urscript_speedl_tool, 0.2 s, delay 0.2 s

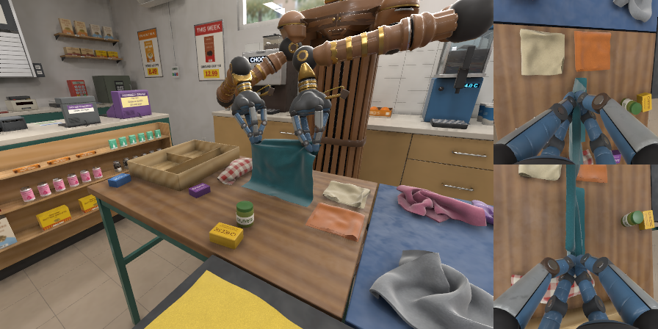R 28 209 837, 19 90 -39, -97 11 -21, 0, tips 0 -11 182, 11 0 181, 1 9 183, -10 -3 184. L 217 208 710, 9 94 -32, 18 -34 -93, 2, tips 0 10 181, 8 -3 183, -2 -12 183, -11 1 181. Base. Camera 391, -1 36 93, 100 2 0

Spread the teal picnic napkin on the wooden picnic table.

speedl(in_tool([-0.095, -0.059, 0.057, -0.13, 0.04, -0.02]), a=5) # right
rq_move(255) # right
set_thumb([0.000, 0.000, 0.000]) # right
set_index([0.000, 0.000, 0.000]) # right
set_middle([0.000, 0.000, 0.000]) # right
set_ring([0.000, 0.000, 0.000]) # right
speedl(in_tool([0.063, -0.091, 0.062, -0.11, -0.10, -0.04]), a=5) # left
rq_move(255) # left
set_thumb([0.000, 0.000, 0.000]) # left
set_index([0.000, 0.000, 0.000]) # left
set_middle([0.000, 0.000, 0.000]) # left
set_ring([0.000, 0.000, 0.000]) # left
set_base([0.000, 0.000, 0.00])
